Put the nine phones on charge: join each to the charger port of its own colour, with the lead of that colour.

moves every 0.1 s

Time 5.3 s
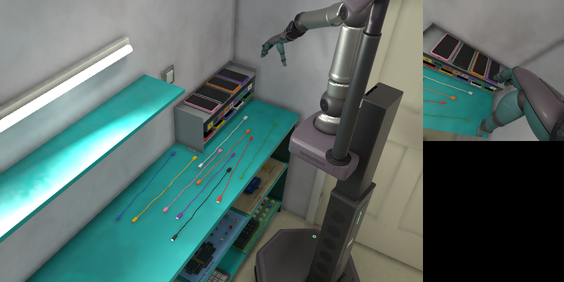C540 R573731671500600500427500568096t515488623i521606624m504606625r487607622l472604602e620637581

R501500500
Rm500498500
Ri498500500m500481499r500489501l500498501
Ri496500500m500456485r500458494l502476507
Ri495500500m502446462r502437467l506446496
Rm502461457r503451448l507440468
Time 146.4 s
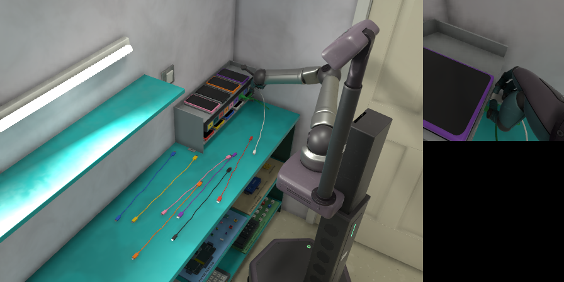C540 R558810732467591526548493587003t516535606i518560608m507545563r490543556l478542551e631735644

R495497500494497504500
R494497499497504502500
R494497499500510500500
R493497498503509498500
R494497499504505498500
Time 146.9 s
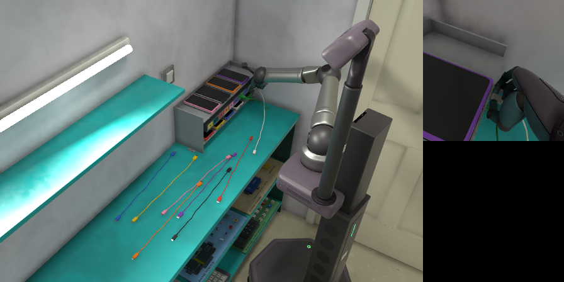C540 R558810732467591524552496585003t515535606i518560608m507545563r490543556l478542551e629735644

R494498499502499499500
R495498500499495501500
hold
hold
hold
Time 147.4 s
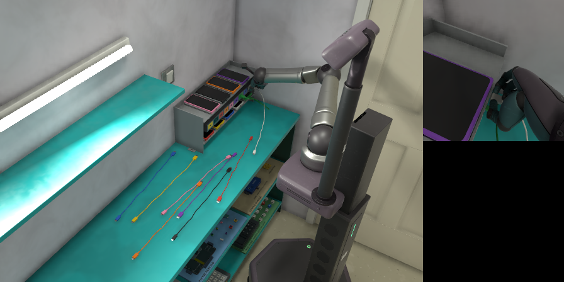C540 R558810732466591524550496586003t516535606i518560608m507545563r490543556l478542551e630735644

hold
R496497499500499500500t504521487i505478485
R498497498501498500500t502508496i502491496
Rt500499500i500501500
R498498498t500497500i499503500
Rt500495500i499505499
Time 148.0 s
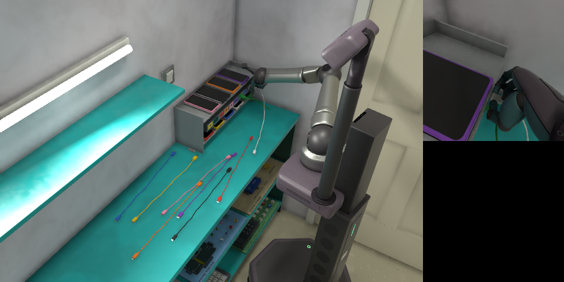C540 R558809732466591524549495587006t515533606i518562609m507545563r490543556l478542551e630734644

Rt501494501i499505499m500499505r500500503l501498503
Rt502496500m500499506r500499504l501497504
R503499498500501500500t502499500i500501500m500500506r500498507l500499504
R512503492499505502500i500499500m499500506r500499504l500499502
R521506487497508505500t501505500i501495500m499500506r500499506l501499505
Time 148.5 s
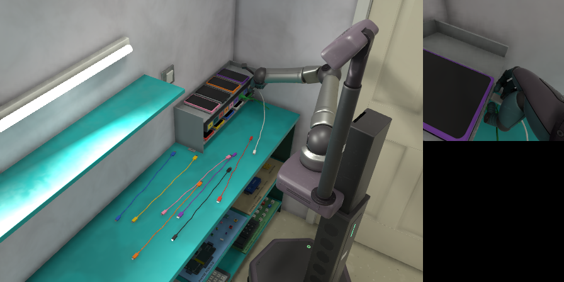C540 R558809732466591524550496587012t517528607i517566608m506544570r490541562l478540555e631734644

R521506487497508505500t500505500
Ri501495500
Ri500495500
R501499498500501500500t500501500i500495500
Rt500502500i500497500
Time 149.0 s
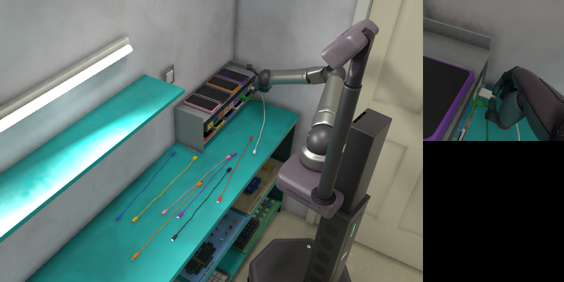C540 R563811729463590525556500583003t517533607i518559608m506544574r490540566l479539559e635733642

Rt500503500
R500499499t500501500
Rt501504497i501494497m500500499r500500498l500500499
Rt500502500i500499500m501500500r500500499l500501500
Rt501505497i501494497m500500499r500500499l500501499
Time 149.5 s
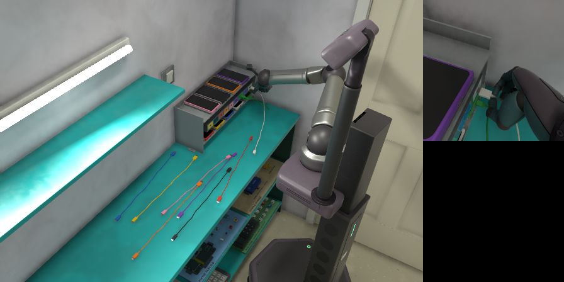C540 R563811729464590525556500583000t518537605i519555607m506544574r490540565l479539559e635733642

R496497501t501506497i501494497m500500497r500500497l501500497
R491496503t500502499i500497499l501500497
R487495504t500501500m500500497r500500497
R483496504m500500497r500500497l500500498e488506505
R479497504m500500497
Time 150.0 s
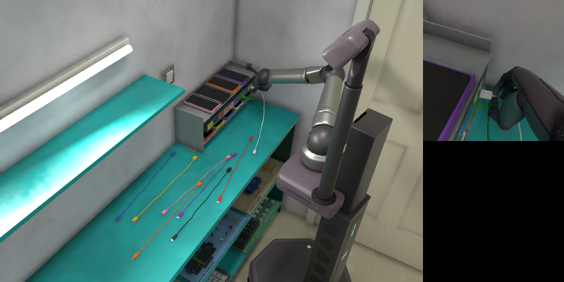C540 R563810730464590525557500582000t515539604i519555607m506544570r490540562l479539556e633734643

R476498504t502500501i500498500m500500497r500501498l500501499
R478499504i500498500m500500499
Rr500501500
Rt503499501i500499500m500500501r500500501l500500501
Rm500500502
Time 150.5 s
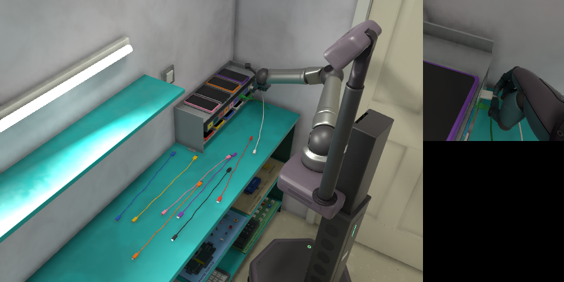C540 R562810730464590526558500581000t515539604i519555607m506544568r490541560l479540555e632735644

R481498503t503497502i500501501m500500502r500500502l500500502
R482497502t503494502i499505501m500499503r500500502l501499503
R483497502t503490504i499510502m500500505r500500502
Rt503490504i499510502r500500502l500499503
Rt501495500i499507502r500500502
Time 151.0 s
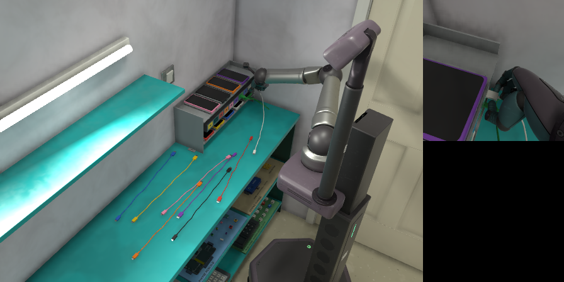C540 R557810731463589526556500583010t518530608i518566608m506543573r490541564l479539558e630735644

Rt500498499r500500502
Rm500500501
R502499498
R515500493i500498500
R527500488
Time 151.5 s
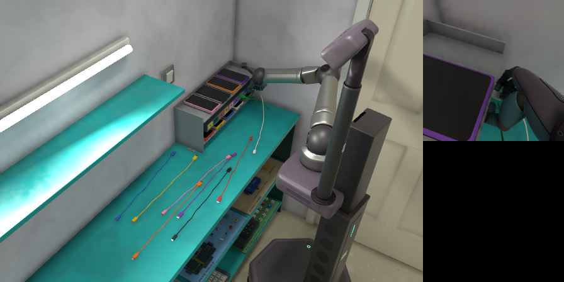C540 R557810731464590525556500583013t518528607i517568608m506543574r490541565l478539560e630735644

R527499488
R517499491
hold
hold
hold
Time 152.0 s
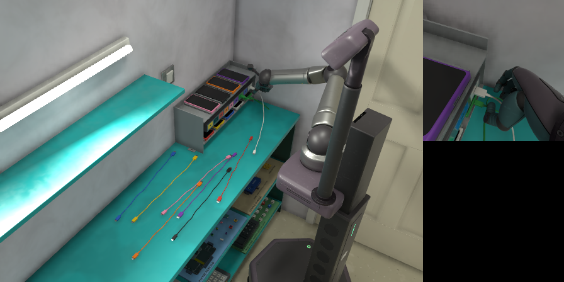C540 R564810728464590525556500583012t518528607i517566608m506543574r490541565l478539560e636733642

hold
R508486494t500502499i501497499
R515475487t500504499i501495498m500500499l501500499e518483488
R523466474t500502499i501497498e528473479
R526466461t500498500i500502500m499500500e533469473
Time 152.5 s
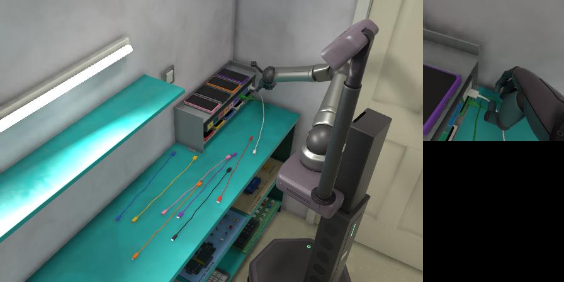C540 R569803723464590525556500583008t518530606i518563606m506543573r490541565l479539559e640728639

R527469449t500496501i499505501m500500501l500500501e535465468
R526473441e534464464
R526476436e533463460
R526477434e531464456
R526477433e529465452
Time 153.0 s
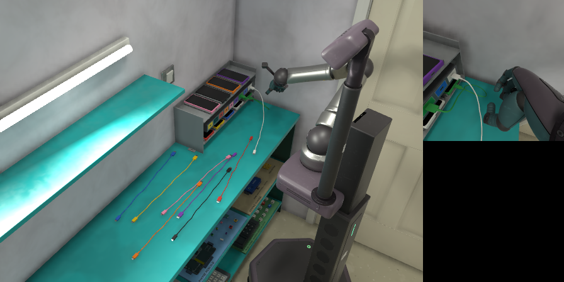C540 R579793700464590525556499583014t518527607i517567608m506543574r490541566l479539560e653714624

R524478436e526467452
R518485453
R510492473
hold
hold
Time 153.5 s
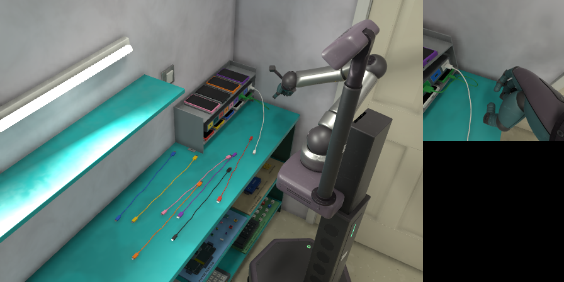C540 R585788686464590525556500583014t518527607i517567608m506543574r490541566l479539560e660705611

hold
hold
R498499500501499500500
R494498502502497501500
R488497505503493502500e499500501
R481496508505488504500e498500501
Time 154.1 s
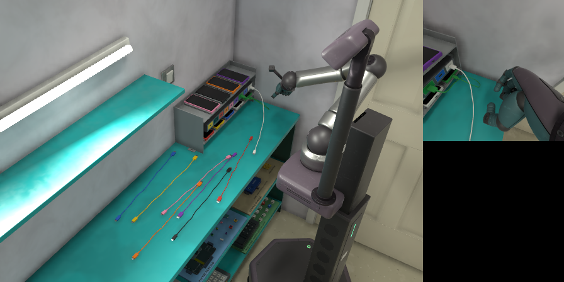C540 R582788687462589525553499585014t518527607i517567608m506543574r490541566l479539560e660706611

R474494509506483505500e497499501
R467493509508479506500e496500503
R460492507509475506500e496501505
R455492503510470506500e495501506
R453493496510466506500e495502507
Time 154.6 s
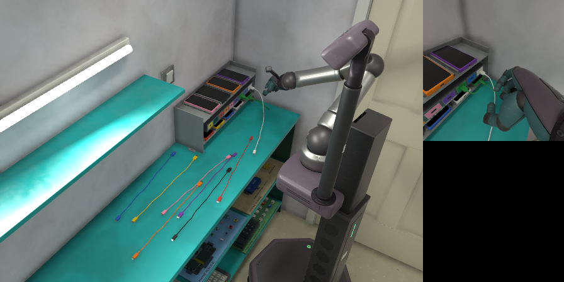C540 R567785690448583520523492597014t518527607i517567608m506543574r490541566l479539560e658705613

R452495488510462505500e495501507
R454498478509459504500e494502507
R458503469507456502500
R465508460505455500500
R474513453504454498500
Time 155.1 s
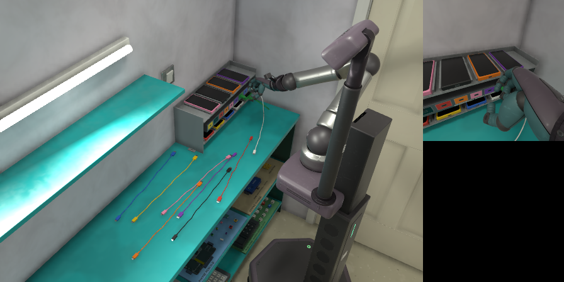C540 R550786680440580495467482593014t518527607i517567608m506543574r490541566l479539560e655706616

R485517447502454496500e494503507
R495520445500455495500e494502507
R506522444498458493500e494502507
R514523447497461492500e493501507
R520522451496465491500e493501506
